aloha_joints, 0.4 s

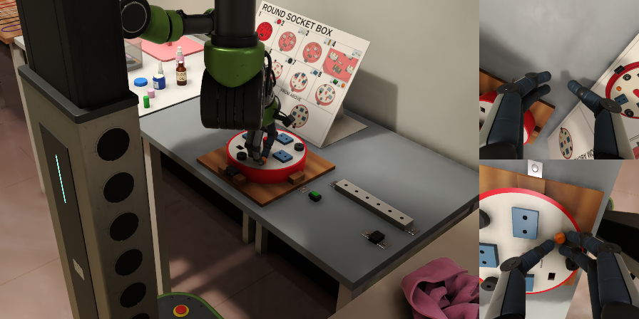R joints -45 -17 95 -23 -51 -141, 306 -39 71, -9 -7 -99, -96 -27 11, 12, tips 0 -16 144, 12 20 146, -12 6 144. L joints 2 -2 81 -10 -53 -157, 456 239 69, -20 -7 -98, 92 34 -21, 26, tips 0 22 145, 12 -21 147, -12 -21 147. Torso joints 816. Base. Camera -493 -922 836, 53 65 -55, 77 -63 1
[0.030, -0.036, 1.421, -0.183, -0.927, -2.745, 0.20, 0.000, 0.022, 0.145, 0.012, -0.021, 0.147, -0.012, -0.021, 0.147, -0.788, -0.300, 1.660, -0.400, -0.888, -2.462, 0.09, 0.000, -0.016, 0.144, 0.012, 0.020, 0.146, -0.012, 0.006, 0.144, 0.816, 0.000, 0.000, 0.000]

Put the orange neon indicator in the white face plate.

[0.030, -0.035, 1.421, -0.183, -0.927, -2.745, 0.20, 0.000, 0.022, 0.145, 0.012, -0.021, 0.147, -0.012, -0.021, 0.147, -0.787, -0.309, 1.699, -0.391, -0.915, -2.478, 0.20, 0.000, -0.025, 0.146, 0.012, 0.018, 0.146, -0.012, 0.018, 0.146, 0.816, 0.000, 0.000, 0.000]
